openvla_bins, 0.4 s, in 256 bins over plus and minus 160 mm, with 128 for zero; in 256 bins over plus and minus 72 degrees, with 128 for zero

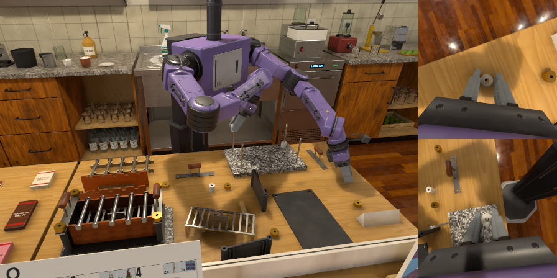R 102 -50 1092, -43 82 38, -18 -49 86, 21. L 517 138 1003, 41 87 29, -38 45 -80, 31. Base. Camera 636, 0 -87 -49

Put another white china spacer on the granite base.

128 130 129 128 128 128 0 128 128 128 128 128 128 0 128 128 128
